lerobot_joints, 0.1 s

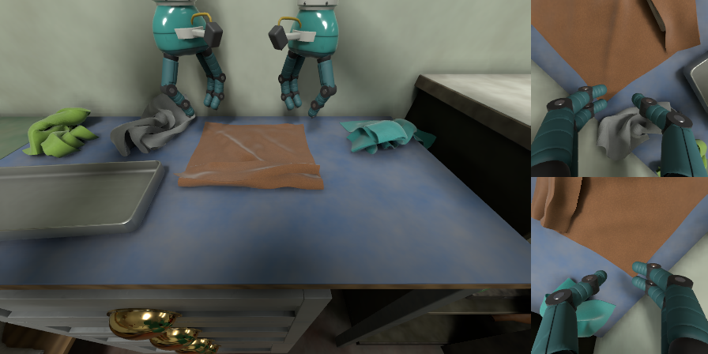R joints 85 27 -69 56 81 -87 8, 572 -78 894, 0 0 -100, 80 60 0, 35, tips 0 -26 145, 12 25 146, -12 25 146. L joints 109 33 -123 66 128 -58 -2, 565 130 899, 1 0 -100, -77 64 -1, 34, tips 0 26 146, 12 -26 147, -12 -25 147. Torso joints 487. Base. Head 0 43. Camera 191 0 1049, 73 0 -68, 0 -100 0
{"right_j1.pos": 85.0, "right_j2.pos": 26.7, "right_j3.pos": -68.7, "right_j4.pos": 56.0, "right_j5.pos": 81.3, "right_j6.pos": -87.1, "right_j7.pos": 8.2, "right_grip.pos": 27, "right_thumb_x.pos": 0.0, "right_thumb_y.pos": -26.4, "right_thumb_z.pos": 145.3, "right_index_x.pos": 11.5, "right_index_y.pos": 25.4, "right_index_z.pos": 146.3, "right_middle_x.pos": -11.5, "right_middle_y.pos": 25.3, "right_middle_z.pos": 146.5, "left_j1.pos": 109.3, "left_j2.pos": 33.4, "left_j3.pos": -122.6, "left_j4.pos": 65.7, "left_j5.pos": 128.2, "left_j6.pos": -58.2, "left_j7.pos": -2.0, "left_grip.pos": 27, "left_thumb_x.pos": 0.0, "left_thumb_y.pos": 26.2, "left_thumb_z.pos": 145.8, "left_index_x.pos": 11.5, "left_index_y.pos": -25.5, "left_index_z.pos": 146.9, "left_middle_x.pos": -11.5, "left_middle_y.pos": -25.2, "left_middle_z.pos": 146.8, "t1.pos": 486.5, "forward.pos": 0.0, "left.pos": 0.0, "turn_left.pos": 0.0, "pan.pos": 0.0, "tilt.pos": 42.9}

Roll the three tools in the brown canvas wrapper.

{"right_j1.pos": 85.2, "right_j2.pos": 24.9, "right_j3.pos": -68.2, "right_j4.pos": 52.2, "right_j5.pos": 80.8, "right_j6.pos": -86.9, "right_j7.pos": 14.1, "right_grip.pos": 27, "right_thumb_x.pos": 0.0, "right_thumb_y.pos": -26.5, "right_thumb_z.pos": 145.3, "right_index_x.pos": 11.5, "right_index_y.pos": 25.5, "right_index_z.pos": 146.2, "right_middle_x.pos": -11.5, "right_middle_y.pos": 25.4, "right_middle_z.pos": 146.4, "left_j1.pos": 108.4, "left_j2.pos": 31.7, "left_j3.pos": -122.9, "left_j4.pos": 61.9, "left_j5.pos": 129.6, "left_j6.pos": -59.2, "left_j7.pos": 5.1, "left_grip.pos": 27, "left_thumb_x.pos": 0.0, "left_thumb_y.pos": 26.5, "left_thumb_z.pos": 145.8, "left_index_x.pos": 11.5, "left_index_y.pos": -25.4, "left_index_z.pos": 146.9, "left_middle_x.pos": -11.5, "left_middle_y.pos": -25.1, "left_middle_z.pos": 146.8, "t1.pos": 486.5, "forward.pos": 0.0, "left.pos": 0.0, "turn_left.pos": 0.0, "pan.pos": 0.0, "tilt.pos": 42.9}
